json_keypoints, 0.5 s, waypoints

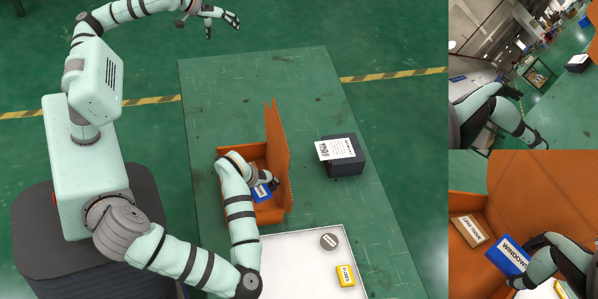R 461 -90 922, -1 0 -100, 100 10 -1, 49, tips 12 8 105, 18 69 105, 3 70 105. L 517 418 1091, 33 -9 -94, -91 24 -34, 81, tips 13 10 103, 18 -89 104, 3 -90 105. Base. Camera 111 -832 2140, 19 59 -78, 95 -32 0
{"right": {"points": [461.8, -89.1, 1041.7, 426.9, -93.0, 921.9, 495.6, -86.3, 921.5], "thumb": [12.4, 7.9, 104.6], "index": [17.9, 69.3, 105.3], "middle": [3.5, 69.8, 105.1]}, "left": {"points": [477.9, 428.5, 1204.0, 471.8, 430.0, 1074.0, 563.1, 405.6, 1108.3], "thumb": [12.7, 10.3, 103.3], "index": [17.8, -89.1, 104.3], "middle": [3.4, -89.5, 105.2]}, "base": [0.0, 0.0, 0.000]}

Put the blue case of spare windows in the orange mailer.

{"right": {"points": [470.3, -72.5, 1036.8, 442.4, -73.0, 916.9, 496.8, -73.0, 916.6], "thumb": [14.4, 36.9, 98.6], "index": [17.2, 50.2, 102.3], "middle": [3.3, 58.4, 102.3]}, "left": {"points": [477.8, 428.5, 1204.0, 471.6, 429.9, 1074.0, 563.0, 405.4, 1108.4]}, "base": [0.0, -0.1, 0.000]}
